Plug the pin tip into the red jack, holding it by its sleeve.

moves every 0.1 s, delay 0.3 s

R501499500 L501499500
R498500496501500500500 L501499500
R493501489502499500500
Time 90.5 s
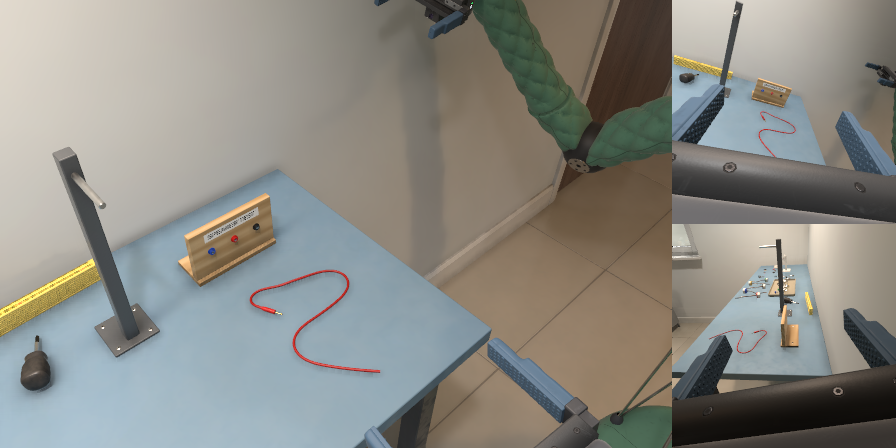C543 R528607493431507428428482567110e646699531 L520603312445507583582483555110e634680220

R485503479504498500500
R478506469506497500500
R474509462508497500500e471491496
R472510459510496499500e467489495
R471510459511495499500
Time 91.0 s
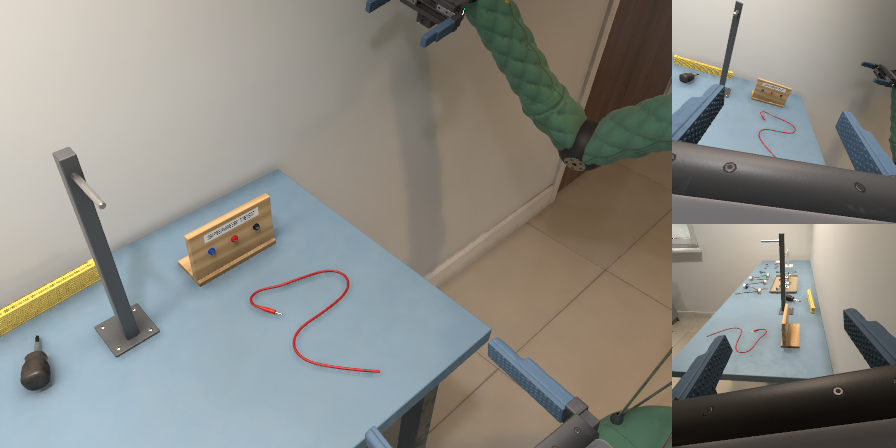C543 R523609486433510427426479564110e643698531 L520603312445507583582483555110e634680220

R472510459512494500500
R473512460513493500500
R473512459514492499500e459482491
R473512460515490499500e457480488
R473513459516489499500e455478486
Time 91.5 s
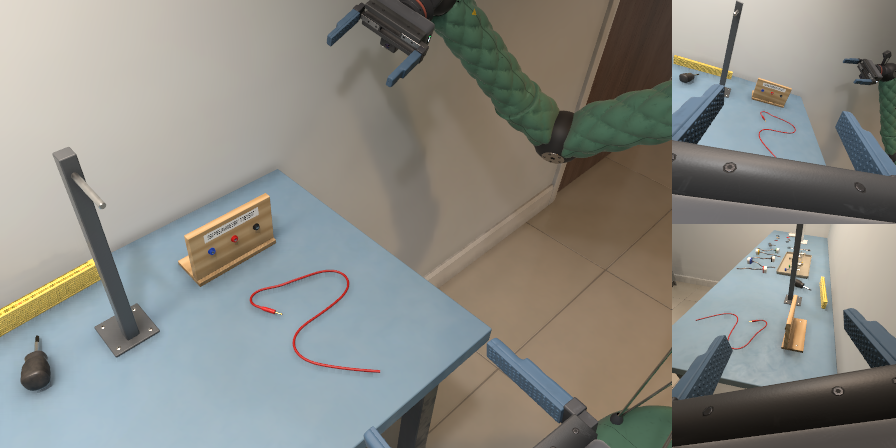C543 R507615464440526424421468552110e627691530 L520603312445507583582483555110e634680220

R474513461517488499500e456476485
R475514460518486499492e454474481
R476515462518484499500e454472479
R477516462518483499486e454471475
R478515464518482499500e456471473
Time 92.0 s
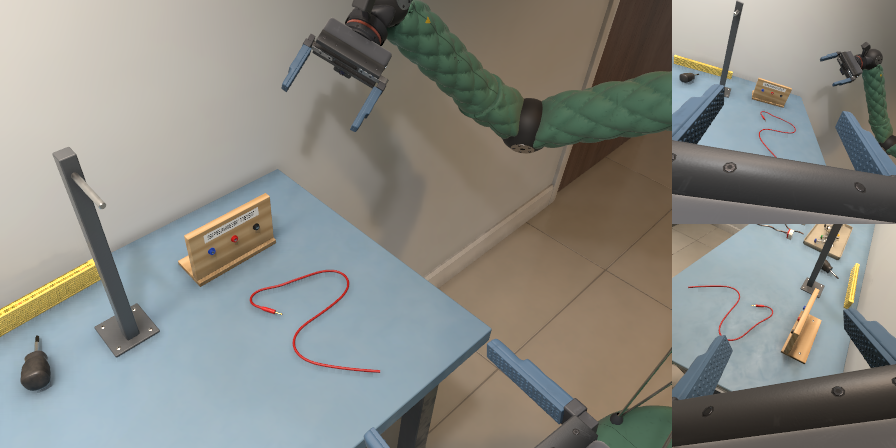C543 R492623442456549424412458524110e605680524 L520603312445507583582483555110e634680220

R480514466518480498492e457469470
R482515469517480497500e459470468
R484515472515480497492
R485515473514479497500
R486514474513478496490e467461471
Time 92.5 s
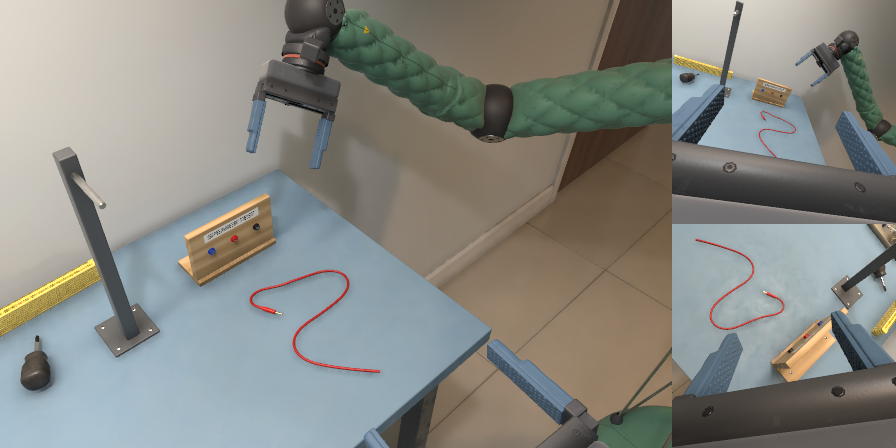C543 R480632422483573434411460479088e582664511 L520603311445507583582483555110e634680220

R489514476512478496500e469453477
R490514479512477495490e471449476
R491516480510477494500e472451470
R491516481509478494490e474455464
R494518482508478493500e476458459
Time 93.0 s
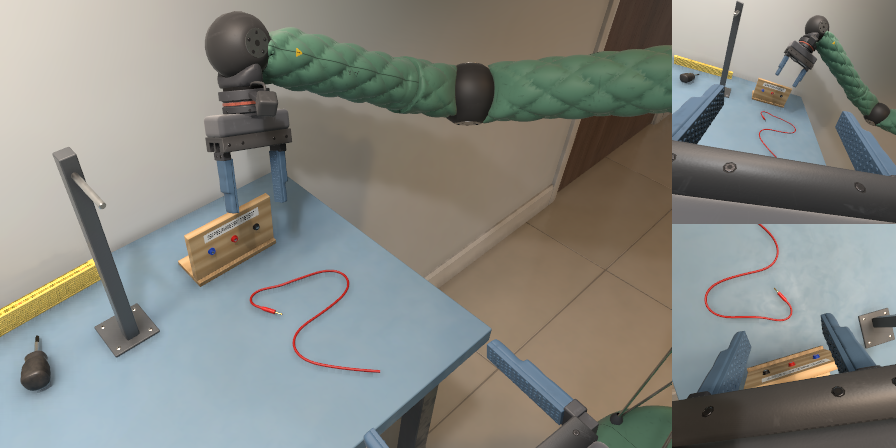C543 R472641407512588454427477436061e564645497 L520603311445507583582483555110e634680220

R496519484507479492494e479465454
R498520487506483494500e483472458
R501521489504488496500e489483467
R503517494501494498500e494492480
R504512497e496496488
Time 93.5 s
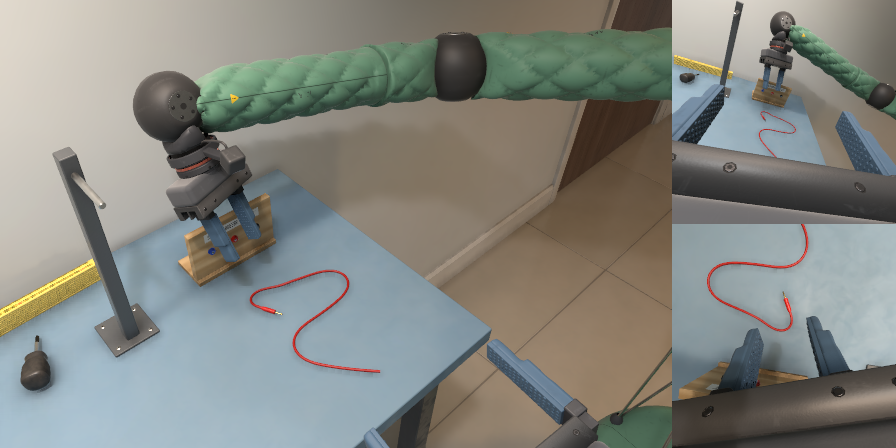C543 R468652397539589478457497410044e552622481 L520603311445507583582483555110e634680220

R503506500
R502502500
hold
hold
hold
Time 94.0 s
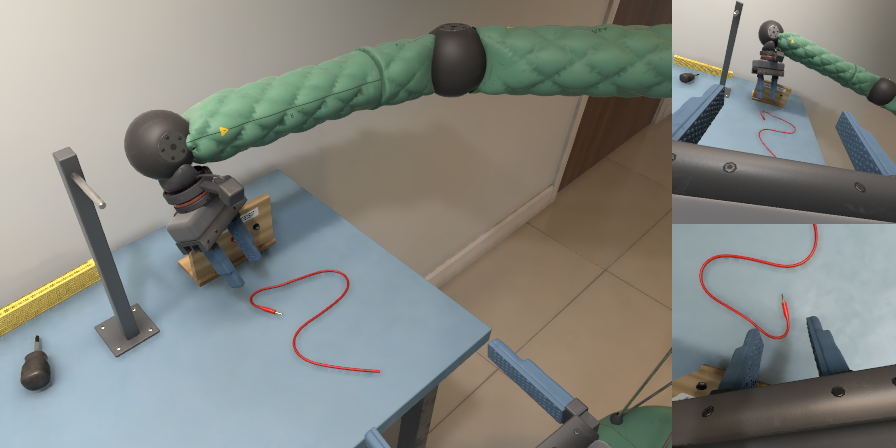C543 R469660394543589484465500406044e550616475 L520603311445507583582483555110e634680220

R502498501
R503500500
R507506499e499500495
R512514497500500500486e499499498
R515523496501499500500e502505500
R515530496500499501478
